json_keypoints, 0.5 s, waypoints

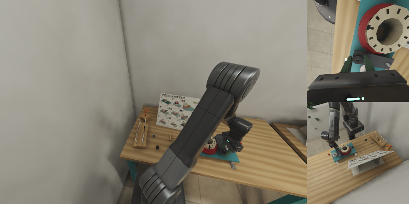R 332 -407 926, 0 0 -100, 97 23 0, 35. Base. Camera -81 7 1562, 82 8 -57, 10 -100 0
{"arm": {"points": [332.0, -406.7, 1046.0, 305.1, -413.1, 926.0, 358.7, -400.7, 925.9]}, "base": [0.0, 0.0, 0.000]}

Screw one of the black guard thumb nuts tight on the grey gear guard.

{"arm": {"points": [331.9, -405.5, 1045.5, 322.8, -410.6, 925.6, 341.1, -402.4, 925.5]}, "base": [0.0, 0.1, 0.000]}
